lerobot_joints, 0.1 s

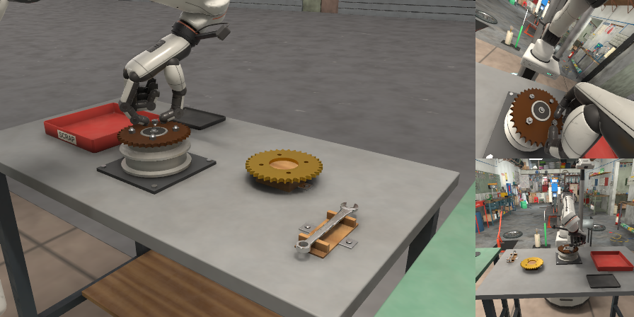R joints -2 43 63 -44 146 145, 591 48 81, -6 1 -100, -93 35 6, 8, tips 24 46 155, 25 88 157, 9 61 105, -14 57 93, -30 55 85. Torso joints 409. Base. Camera 18 -751 409, 66 64 -39, 69 -73 -1
{"j1.pos": -1.5, "j2.pos": 43.2, "j3.pos": 62.7, "j4.pos": -43.5, "j5.pos": 145.6, "j6.pos": 145.1, "grip.pos": 6, "thumb_x.pos": 24.1, "thumb_y.pos": 45.6, "thumb_z.pos": 154.7, "index_x.pos": 24.8, "index_y.pos": 88.4, "index_z.pos": 157.0, "middle_x.pos": 9.2, "middle_y.pos": 61.4, "middle_z.pos": 104.8, "ring_x.pos": -13.7, "ring_y.pos": 57.1, "ring_z.pos": 93.2, "little_x.pos": -30.0, "little_y.pos": 55.3, "little_z.pos": 84.7, "t1.pos": 408.7, "forward.pos": 0.0, "left.pos": 0.0, "turn_left.pos": 0.0}

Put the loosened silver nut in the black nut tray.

{"j1.pos": -1.4, "j2.pos": 42.8, "j3.pos": 63.2, "j4.pos": -42.8, "j5.pos": 145.0, "j6.pos": 145.0, "grip.pos": 6, "thumb_x.pos": 24.0, "thumb_y.pos": 45.7, "thumb_z.pos": 154.6, "index_x.pos": 24.8, "index_y.pos": 87.0, "index_z.pos": 156.8, "middle_x.pos": 8.8, "middle_y.pos": 61.6, "middle_z.pos": 104.8, "ring_x.pos": -13.8, "ring_y.pos": 57.1, "ring_z.pos": 93.0, "little_x.pos": -29.6, "little_y.pos": 55.3, "little_z.pos": 84.7, "t1.pos": 408.7, "forward.pos": 0.0, "left.pos": -0.1, "turn_left.pos": 0.0}
